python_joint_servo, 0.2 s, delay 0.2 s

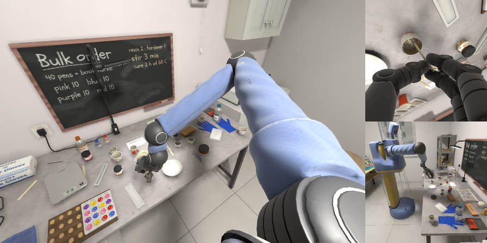R joints 100 43 -123 135 -57 -45 118, 642 -172 110, 54 9 -84, 47 80 38, 0, tips 0 -6 176, 15 8 177, -15 7 177. Torso joints 701. Base. Head -34 36. Camera 129 -55 773, 67 -46 -59, -57 -82 0
arm.servo_j([1.750, 0.751, -2.149, 2.361, -0.994, -0.785, 2.063])
arm.gripper.move(0.000)
arm.move_thumb(0.000, -0.006, 0.176)
arm.move_index(0.015, 0.008, 0.177)
arm.move_middle(-0.015, 0.007, 0.177)
torso.move(0.701)
base.move(0.000, 0.000, 0.000)
head.move(-0.601, 0.621)

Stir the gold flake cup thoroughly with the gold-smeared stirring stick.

arm.servo_j([1.754, 0.790, -2.150, 2.329, -0.951, -0.756, 1.978])
arm.move_thumb(0.000, -0.003, 0.175)
arm.move_index(0.015, 0.004, 0.176)
arm.move_middle(-0.015, 0.006, 0.176)
base.move(0.000, 0.000, 0.001)
head.move(-0.600, 0.621)
